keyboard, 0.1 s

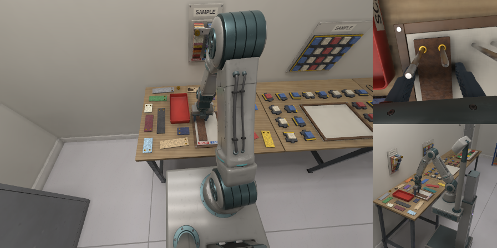R 85 672 489, -1 100 9, 100 0 7, 59. Base. Head -5 56. Camera 695, 0 83 56, 100 0 0

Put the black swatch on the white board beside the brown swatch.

> a1 r6
